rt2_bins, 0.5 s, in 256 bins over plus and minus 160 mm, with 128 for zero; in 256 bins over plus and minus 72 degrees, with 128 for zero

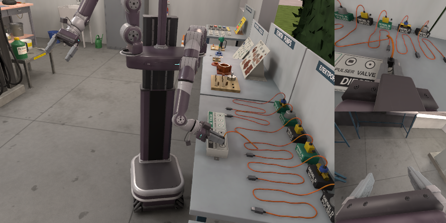R 253 -540 1249, 61 -47 -63, -38 -88 28, 94. L 562 218 929, 28 89 -36, 95 -30 0, 17. Base. Camera 1475 -226 1605, -86 16 -48, 15 99 6

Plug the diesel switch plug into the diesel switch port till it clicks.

0 128 128 128 128 128 128 0 128 128 125 128 128 128 255 128 128 128
